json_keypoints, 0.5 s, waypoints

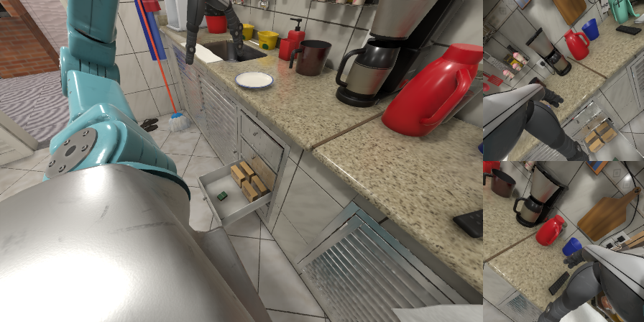R 486 57 851, 0 0 -100, 100 0 0, 96, tips 15 -12 123, 21 106 124, 4 106 125. L 341 453 785, 0 0 -100, -100 0 0, 96, tips 15 12 123, 21 -106 124, 4 -106 125. Camera 179 68 898, 34 58 -74, 86 -51 0
{"right": {"points": [486.5, 56.8, 971.3, 428.4, 56.9, 851.4, 544.4, 56.8, 851.3], "thumb": [15.0, -12.0, 123.1], "index": [21.2, 105.6, 124.3], "middle": [4.0, 106.3, 125.3]}, "left": {"points": [341.1, 453.2, 905.0, 283.1, 453.3, 784.9, 399.1, 453.2, 785.0], "thumb": [15.1, 12.0, 123.1], "index": [21.2, -105.7, 124.2], "middle": [4.1, -106.2, 125.3]}}

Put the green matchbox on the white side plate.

{"left": {"points": [346.2, 461.7, 880.0, 297.5, 459.1, 759.9, 395.0, 464.7, 760.0], "thumb": [15.2, -1.4, 124.5], "index": [21.2, -91.9, 125.8], "middle": [4.1, -92.4, 125.3]}}
